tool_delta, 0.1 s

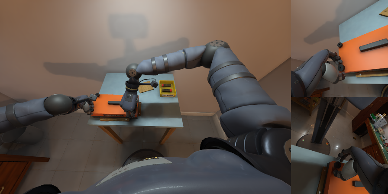R -65 488 248, 2 100 7, -33 8 -94, 34, tips 14 22 124, 24 71 125, 7 71 125, -10 40 66, -21 39 60. L -309 489 257, 3 100 -8, 32 -8 -94, 34, tips 15 -23 124, 24 -71 125, 7 -71 125, -10 -40 66, -22 -39 60. Base. Head -14 55. Camera 573, 0 82 57, 100 0 0

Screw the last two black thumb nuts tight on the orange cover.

R500500500500495441499t500500500i500500500r500500500l500500499 L500499500500505441500i500500500m500500500r500500500l500500500 B500500500
